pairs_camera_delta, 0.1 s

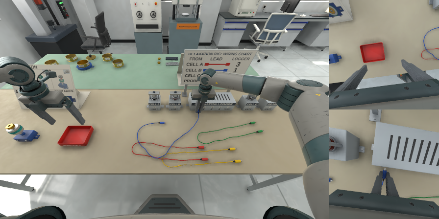R 223 7 817, 1 66 75, 100 -1 0, 12. L -448 55 565, 0 66 75, 100 0 0, 128. Base. Head 0 49. Camera 1489, 0 -66 -75

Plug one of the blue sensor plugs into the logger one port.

R: position x=+0 y=-1 z=+1 rotation rx=+0.1 ry=-0.2 rz=+0.2 grip=-12 | L: position x=+0 y=+0 z=+0 | base forward=+0 left=+0 turn_left=+0.0
